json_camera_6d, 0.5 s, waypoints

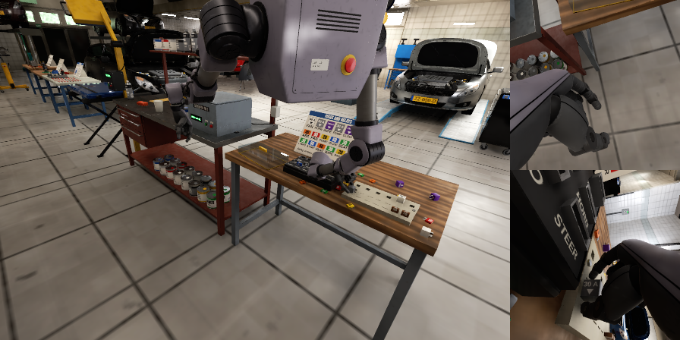R 469 89 1178, 49 87 -5, 75 -39 53, 23, tips 14 21 125, 23 73 125, 5 44 66, -12 42 59, -28 39 54. L -359 -158 1186, -14 98 -13, -34 -18 -92, 24, tips 15 -20 124, 23 -73 125, 5 -44 74, -11 -40 66, -27 -38 59. Base. Camera 631, 4 -89 -46
{"right": {"position": [0.469, 0.089, 1.178], "rotation": [-0.439, 0.300, 0.847, 0.753, -0.391, 0.529], "gripper": 0.023, "thumb": [0.014, 0.021, 0.125], "index": [0.023, 0.073, 0.125], "middle": [0.005, 0.044, 0.066], "ring": [-0.012, 0.042, 0.059], "little": [-0.028, 0.039, 0.054]}, "left": {"position": [-0.359, -0.158, 1.186], "rotation": [0.928, 0.087, -0.363, -0.344, -0.175, -0.922], "gripper": 0.024, "thumb": [0.015, -0.020, 0.124], "index": [0.023, -0.073, 0.125], "middle": [0.005, -0.044, 0.074], "ring": [-0.011, -0.040, 0.066], "little": [-0.027, -0.038, 0.059]}, "base": [0.000, 0.000, 0.000]}

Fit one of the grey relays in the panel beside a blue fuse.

{"right": {"position": [0.464, 0.087, 1.180], "rotation": [-0.294, 0.522, 0.800, 0.726, -0.422, 0.542], "gripper": 0.025, "thumb": [0.015, 0.019, 0.125], "index": [0.023, 0.074, 0.125], "middle": [0.005, 0.044, 0.074], "ring": [-0.012, 0.041, 0.065], "little": [-0.028, 0.037, 0.059]}, "left": {"position": [-0.359, -0.158, 1.185], "rotation": [0.928, 0.085, -0.363, -0.344, -0.176, -0.922], "gripper": 0.024, "thumb": [0.014, -0.019, 0.124], "index": [0.023, -0.073, 0.125], "middle": [0.005, -0.044, 0.075], "ring": [-0.011, -0.040, 0.067], "little": [-0.027, -0.038, 0.059]}, "base": [0.000, 0.000, 0.000]}
